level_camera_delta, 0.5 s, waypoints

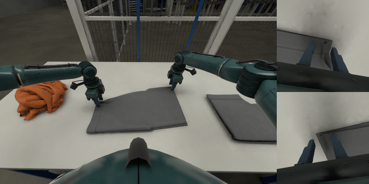R 216 462 520, -1 99 10, -1 10 -99, 41. L -218 464 387, 0 100 -1, 1 1 100, 41. Base. Head 0 45. Camera 1291, 0 71 71, 100 0 0

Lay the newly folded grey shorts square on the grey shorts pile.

R500494540518500500503 L500494543500500500503
